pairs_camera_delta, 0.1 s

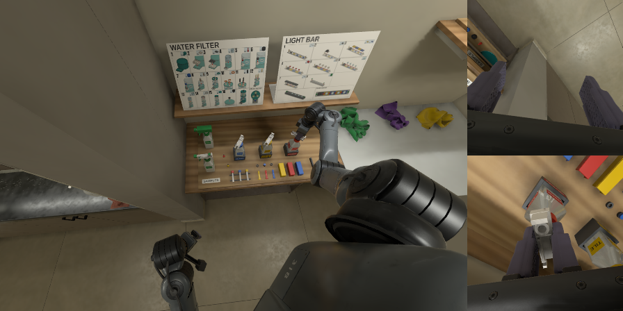R 373 -112 973, 0 43 90, -60 72 -35, 21. L -173 348 651, 0 43 90, -64 69 -33, 94. Base. Head -50 65. Camera 1885, 0 -43 -90

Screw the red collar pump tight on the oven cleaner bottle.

R: position x=+0 y=+1 z=+3 rotation rx=+0.0 ry=+3.9 rz=+8.1 grip=-8 | base forward=+0 left=+0 turn_left=+0.0
